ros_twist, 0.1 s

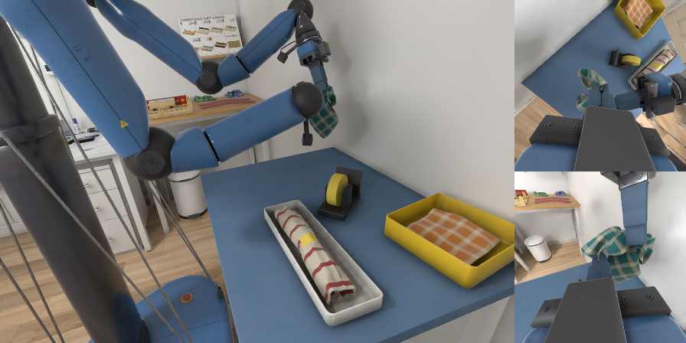R 576 28 234, 37 89 -26, 92 -31 23, 2. L 637 32 279, 12 -40 -91, -75 -64 18, 6. Base. Camera 275 -685 397, 18 89 -42, 97 -24 -10

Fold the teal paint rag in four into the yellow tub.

right_twist: {linear: {x: 0.000, y: 0.000, z: 0.000}, angular: {x: 0.00, y: 0.00, z: 0.00}}
right_gripper: {position: 0.000}
left_twist: {linear: {x: 0.000, y: 0.000, z: 0.000}, angular: {x: 0.00, y: 0.00, z: 0.00}}
left_gripper: {position: 0.034}
cmd_vel: {linear: {x: 0.000, y: 0.000}, angular: {z: 0.00}}
